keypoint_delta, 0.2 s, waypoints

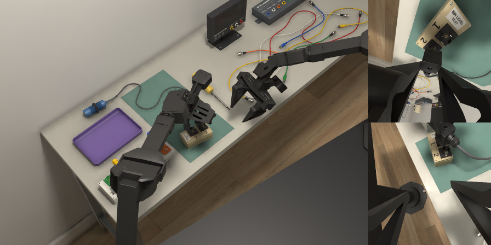R 115 1068 829, -49 83 -25, -47 -1 88, 66. L -11 1070 821, 28 89 37, -82 2 57, 27. Camera 1176, -5 80 60, 100 6 0

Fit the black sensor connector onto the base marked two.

R505498497503502502502501502 L493505506534495492508496492
